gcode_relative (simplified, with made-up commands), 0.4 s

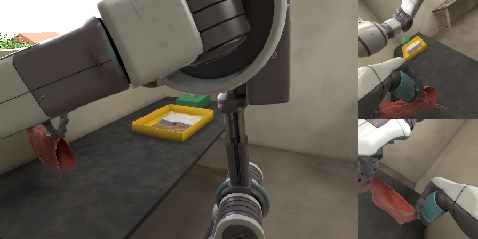R 745 -85 234, 0 1 -100, 23 97 0, 0, tips 18 43 152, 27 59 153, 6 63 153. L 560 -42 235, 0 0 -100, 23 97 0, 0, tips 20 -45 153, 30 -61 154, 6 -59 152. Base. Camera -83 597 565, 28 -90 -35, -96 -29 -3

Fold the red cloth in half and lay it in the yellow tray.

T1 G91 G1 X-37.7 Y-27.6 Z6.0
T2 G91 G1 X-38.0 Y-24.9 Z6.5 A0.1 B-0.2 C-0.4 S0.0
